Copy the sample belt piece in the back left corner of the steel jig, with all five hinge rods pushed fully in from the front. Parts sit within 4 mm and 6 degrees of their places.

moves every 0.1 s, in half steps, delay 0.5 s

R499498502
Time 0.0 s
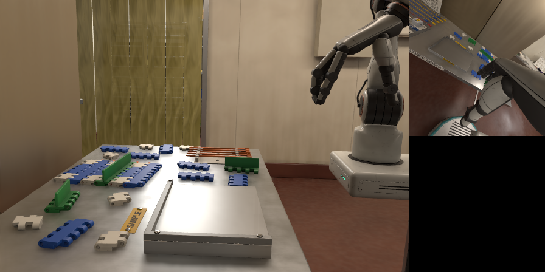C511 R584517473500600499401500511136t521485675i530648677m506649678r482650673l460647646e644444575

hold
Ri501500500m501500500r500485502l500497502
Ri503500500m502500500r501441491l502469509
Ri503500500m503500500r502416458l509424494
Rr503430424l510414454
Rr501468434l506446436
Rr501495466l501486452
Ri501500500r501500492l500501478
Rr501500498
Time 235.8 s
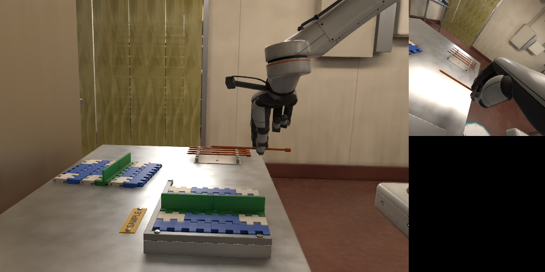C511 R534551493499597523504477597003t521554676i530578675m508578675r486557594l470556585e625445467

R540506385
R541508385494498498500
R542512383
R539518386494500498500
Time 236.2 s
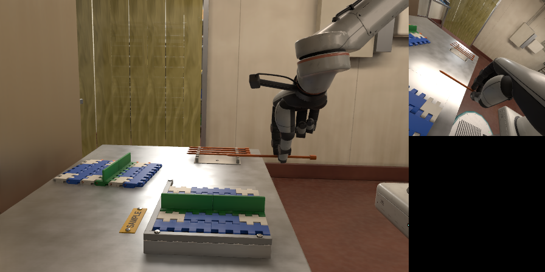C511 R544550467499597522504478597002t521554676i530578675m508578675r486557594l470556585e628444463

R538528388494500498500
R537536397
R529538421
R519538447494500498500
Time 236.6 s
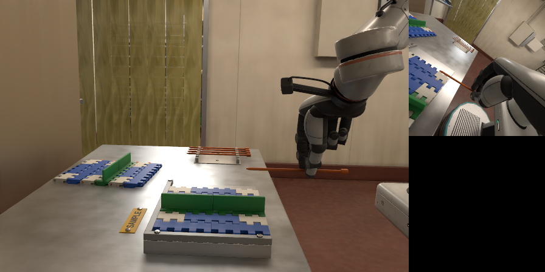C511 R552551441499598521503479598002t521554676i530578675m508578675r486557594l470556585e626446456

R512540466
R506540477
R494530487
R483516494
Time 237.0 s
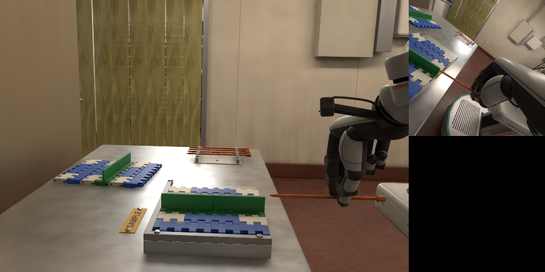C511 R561558417499598520503480598002t521554676i530578675m508578675r486557594l470556585e622450444

R487506500
R496502501
hold
hold
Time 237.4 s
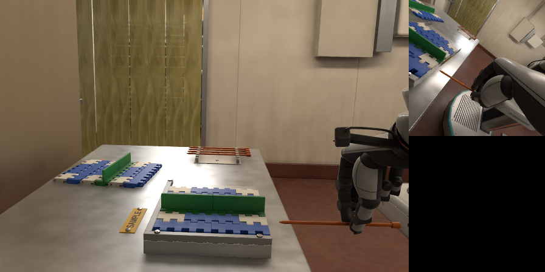C511 R563566410500598519503481598002t521554676i530578675m508578675r486557594l470556585e619454436

hold
hold
hold
R501498504
hold
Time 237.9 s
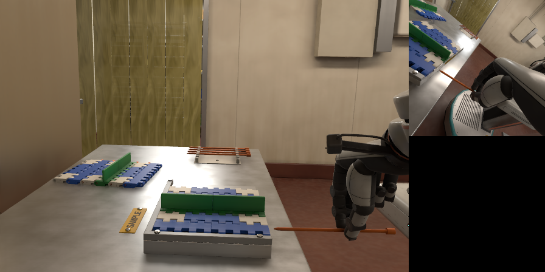C511 R560568409500598518503482598002t521554676i530578675m508578675r486557594l470556585e617455434

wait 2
R497500501
R495498502
R492498504
R492498504
R495498502
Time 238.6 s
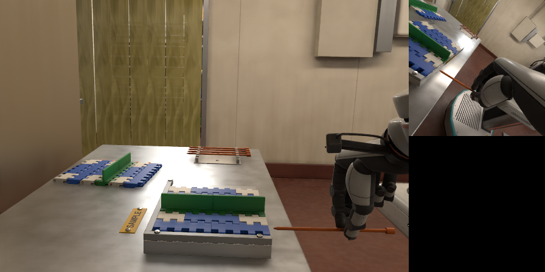C511 R560568410500598518503482598002t521554676i530578675m508578675r486557594l470556585e617455435

R495498502
hold
R497498501
R497498501
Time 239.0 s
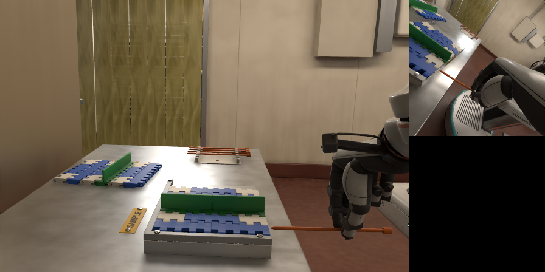C511 R559568410500598518503482598002t521554676i530578675m508578675r486557594l470556585e616455435

R497500503
R497500503
R497498501
R496498501499500502500
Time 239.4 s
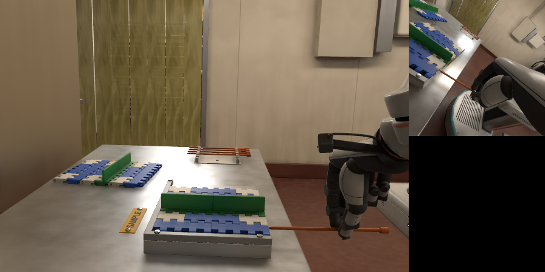C511 R558568410500598518503482598002t521554676i530578675m508578675r486557594l470556585e616455434

R493498502
R491500501
R491500501
R491500501499502502500
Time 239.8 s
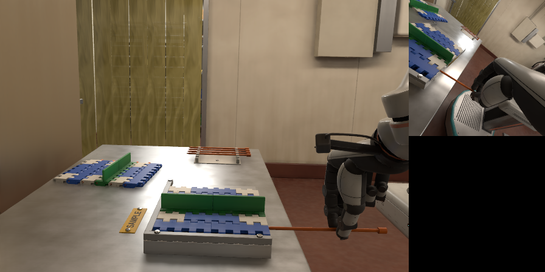C511 R557568410500598518503482598002t521554676i530578675m508578675r486557594l470556585e615456434

R491498501
R494500500
R497500501
hold
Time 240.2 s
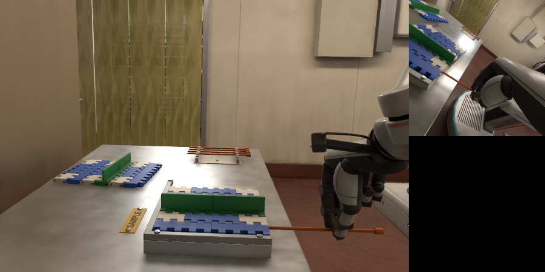C511 R555568410499598518503482598002t521554676i530578675m508578675r486557594l470556585e615456434

hold
hold
R482498502
R463498503
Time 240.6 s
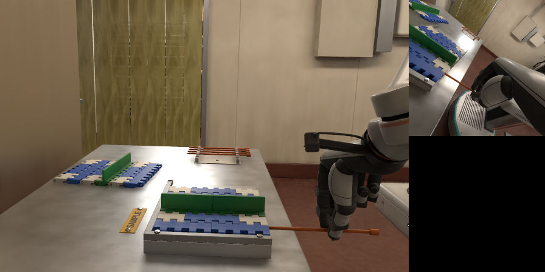C511 R553568409499598518504482598002t521554676i530578675m508578675r486557594l470556585e613457433

R452500504
R447500504
R447498504
R449498505
R456498503
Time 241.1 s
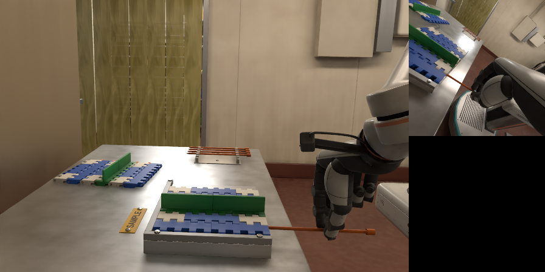C511 R550568410499598518504482598002t521554676i530578675m508578675r486557594l470556585e613457433

R465498502
R480498501
R493498502499500502500
hold
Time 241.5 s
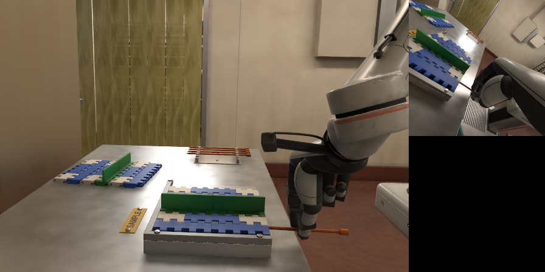C511 R539568410499598518504482598002t521554676i530578675m508578675r486557594l470556585e607461431

hold
hold
Rt500501500i500499500
Rt500499500i500501500m500501500
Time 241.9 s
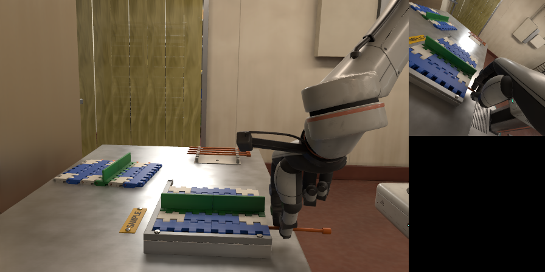C511 R532568410499598518504482598002t521554676i530578675m508578675r486557594l470556585e602464430

Rt500498500i500502500m500502500
Rt500497500i500502500m500502500
Rt500497500i500503500m500503500
Rt500495500i500504500m500504500
Rt500495501i502505502m501505502
R506498502i502504502m501505502
R529498502t501497501i502503502
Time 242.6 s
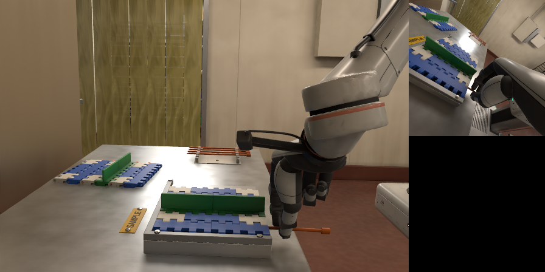C511 R532568410499598518504482598004t521553676i530579675m508579675r486557594l470556585e603464430

R555498501i502502501m500502501
R573498499
R584498496
R587498495492500497500m500501500
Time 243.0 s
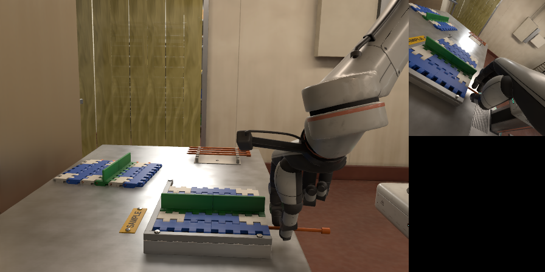C511 R532568410499598518504482598014t521548676i531583676m508583676r486557594l470556585e603464430

R581500493486502497500
R555500484486502497500
R520500473
R483498483497500497500
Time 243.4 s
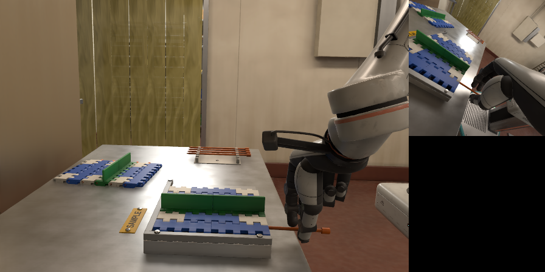C511 R542568410498598518504483598020t521546677i534587678m509587678r486557594l470556585e608460432

R456500497
R440498506
R434498506
R432498505
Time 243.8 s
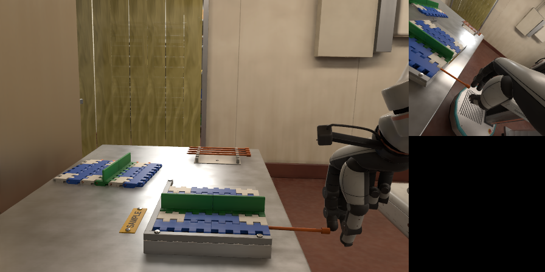C511 R558568407498599510504490599021t521546677i534587678m509588678r486557594l470556585e617454437

R437500503
R454500503
R469498504499500502500
R478498503
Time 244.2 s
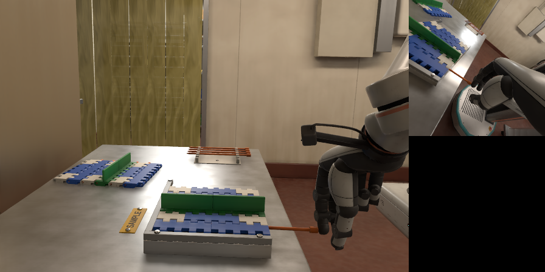C511 R551568405500600509504491600021t521546677i534587678m509588678r486557594l470556585e613457434

R484498503
R490498503
hold
hold
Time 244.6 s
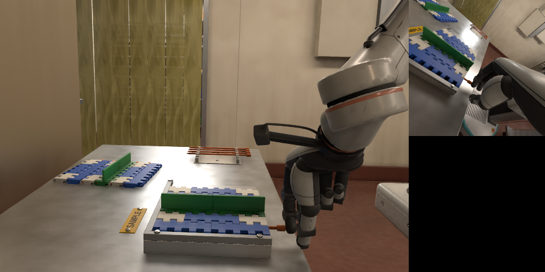C511 R537569405501600509504491599021t522546677i534587678m509588678r486557594l470556585e606461432

Ri500501501
R502498501t500504500i500499500m500497500
R510498502t500505500i500496500m500495500
R516494502
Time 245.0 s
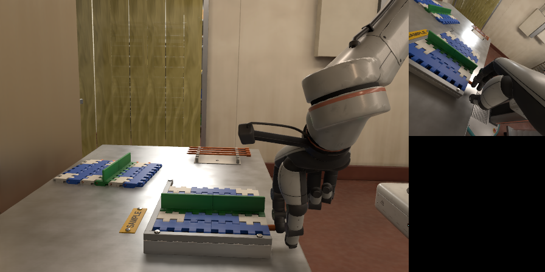C511 R533568406500600509505491600021t522546677i534587678m509588678r486557594l470556585e604462432

R512472509t500503499i500498500m500499500r500500498l500500498
R504452525t500503499i500498500m500500499r500501497l500500497
R494440557501500498500t499500500i500499500m500499500r501500500l501500500
R490440588503500499500r500500501l501500501
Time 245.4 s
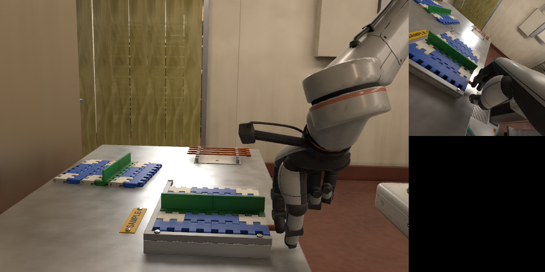C511 R533568406500600509504491600020t522546677i533587678m509587678r486557594l470556585e604462432

R487450608504500499500
R488464615t500499500
R486474620506502500500
R486482620
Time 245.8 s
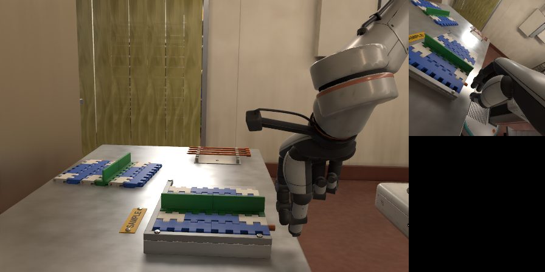C511 R535563408499600509504491600011t522552676i534583678m509584678r486557592l469556583e607459435

R486488622506500500500
R484492626508500501500
R485496624508500501500
R485498624506500500500
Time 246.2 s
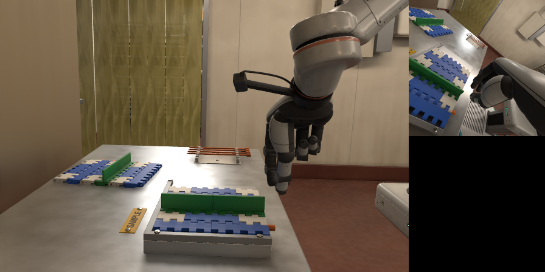C511 R532552430500600509504491599011t521550677i534582678m509582678r486557593l470556584e612452447

R485500624506500500500
R485504624506502500500
R486506622508502501500
R486506622
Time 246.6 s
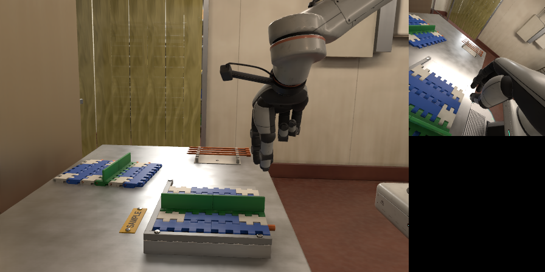C511 R529549457500599512504488599011t521550677i534582678m509582678r486557593l470556584e617448457

R486508622506500502500
R486512622506500500500
R484514622508500501500
R484516622
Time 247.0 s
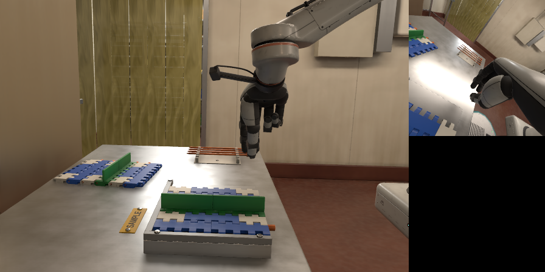C511 R525550484501599515504485599011t521550677i534582678m509582678r486557593l470556584e618447464

R484520622508500503500
R485524618
R484526613508500503500
R488530604
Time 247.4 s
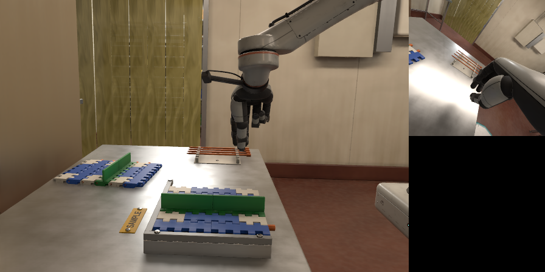C511 R521552511502598518505482598011t521550677i534582678m509582678r486557593l470556584e616447470

R491532578506500502500
R496528545
R497516520
hold
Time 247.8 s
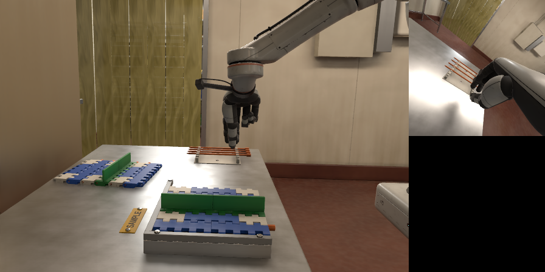C511 R517556538502598521504479598011t521550677i534582678m509582678r486557593l470556584e609450477

hold
hold
hold
hold
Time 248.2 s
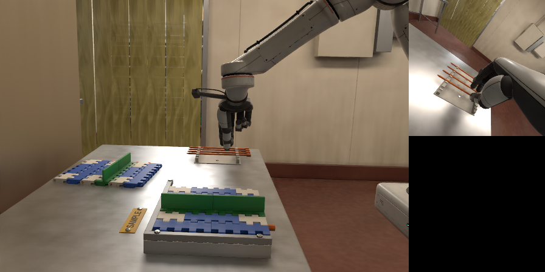C511 R515563556501597523505477597011t521550677i534582678m509582678r486557593l470556584e602454483

R503498499
hold
R503498499
hold
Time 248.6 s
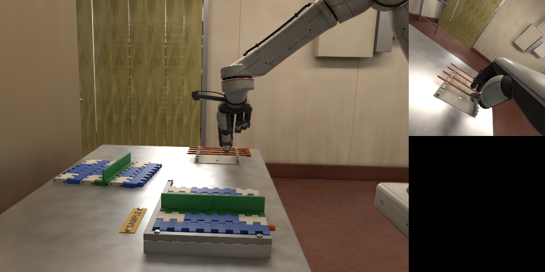C511 R515563556501597524505476597011t521550677i534582678m509582678r486557593l470556584e602454483

hold
R503510499
R504520499
R504522499
R502518501
R502516501
R502514501
R503508499
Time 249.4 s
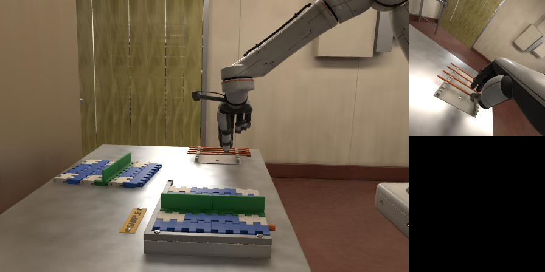C511 R515564556501597524505476597011t521550677i534582678m509582678r486557593l470556584e601454483

hold
hold
hold
Rt501505499i499498499m499498499
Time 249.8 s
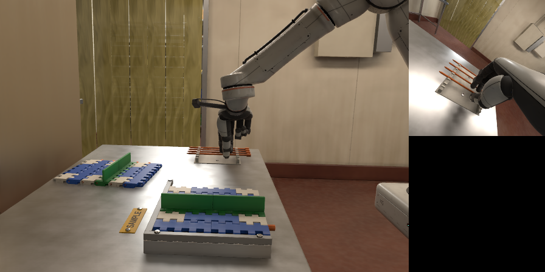C511 R515569556501597524505476597011t521550677i534582678m509582678r486557593l470556584e599456484

hold
Rt501505499i499498499m499498499
Rt501505499i499498499m500498499
Ri499498499m500498499
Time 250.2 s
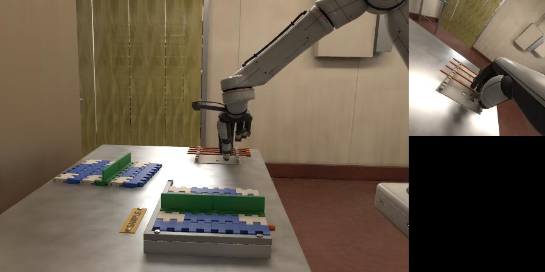C511 R515570556501597524505476597011t521550677i534582678m509582678r486557593l470556584e599456484

Rt500504499i499498499m500498499
Ri499498499m500498499
hold
hold
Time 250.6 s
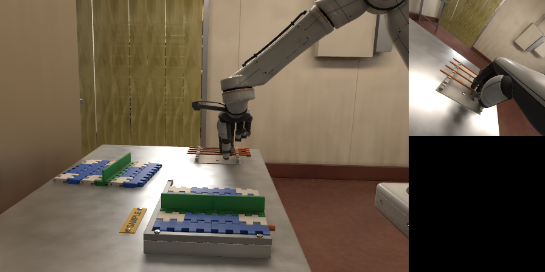C511 R515570556501597524505476597005t522554676i532580677m508580677r486557593l470556584e599456484

R502488501
R503478497
R509466482
R517462459
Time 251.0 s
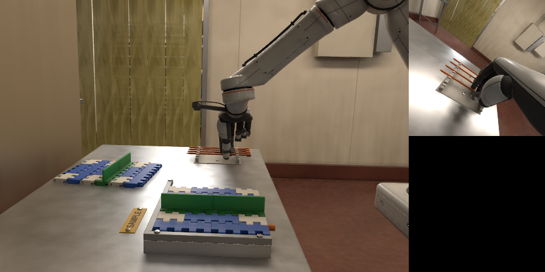C511 R515570556501597524505476597003t522555676i531579676m508579676r486557593l470556584e599456484

R527458427
R533458402
R540462389498500499500
R541468385
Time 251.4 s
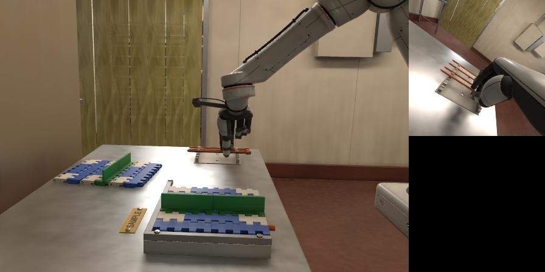C511 R516567556501597524505476597003t522555676i531579676m508579676r486557593l470556584e600455484

R542472383496500499500
R542476383
R542478383494500498500
R542482383
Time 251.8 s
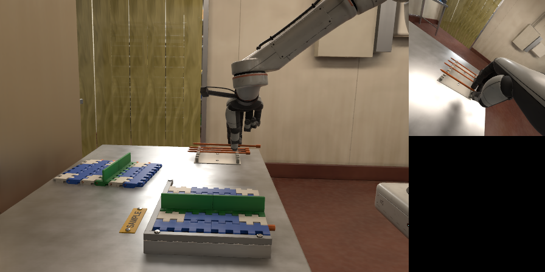C511 R521558538500597524505476597003t522555676i531579676m508579676r486557593l470556584e610450477

R542484383
R542486383
R540490383494500498500
R541492381
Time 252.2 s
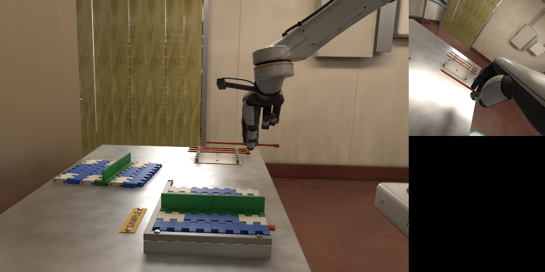C511 R531552512499597524505476597003t522555676i531579676m508579676r486557593l470556584e622445470

R541494381494498498500
R541498381
R542504383494500498500
R542510383
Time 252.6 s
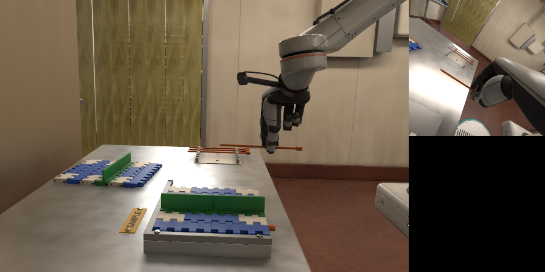C511 R540549486499597523505477597003t522555676i531579676m508579676r486557593l470556584e629444467

R540516383492500497500
R540524385
R538534395
R533542410
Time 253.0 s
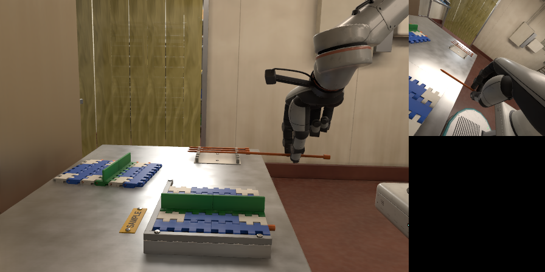C511 R549548460498598522504478598003t522555676i531579676m508579676r486557593l470556584e631444463

R523546436
R514544462
R507542479494500500500
R504540484
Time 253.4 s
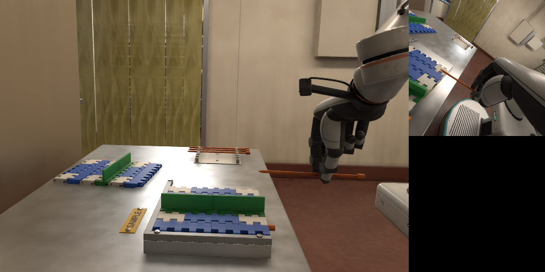C511 R558552434499598520504480598003t522555676i531579676m508579676r486557593l470556584e627446454

R495530490
R485518495
R485508499
R496502501498498499500
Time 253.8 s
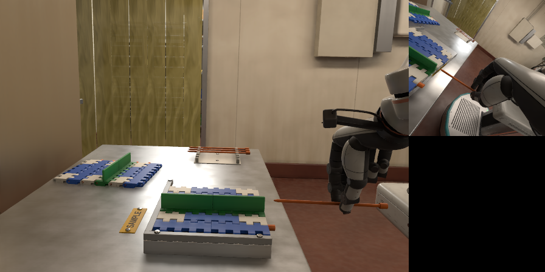C511 R562562421499598520504480598003t522555676i531579676m508579676r486557593l470556584e622450444

hold
hold
hold
hold
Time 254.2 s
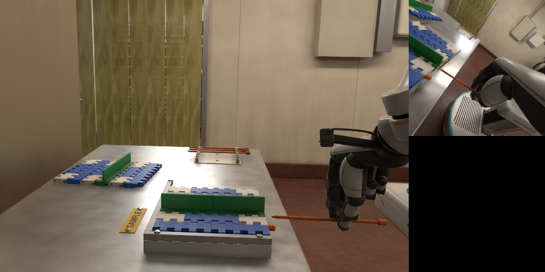C511 R560568419499598518504482598003t522555676i531579676m508579676r486557593l470556584e619452440

R499498502
R499498504
hold
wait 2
R499500502
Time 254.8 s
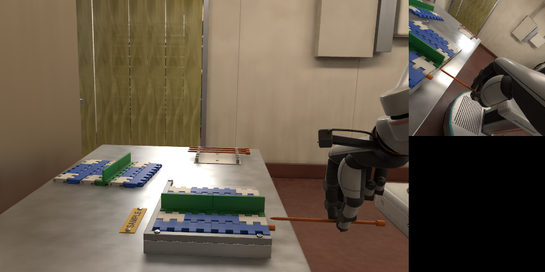C511 R560568419499598518503482598003t522555676i531579676m508579676r486557593l470556584e619452440

R497504501
R495504502
R495500502
R495498502
hold
R497500501
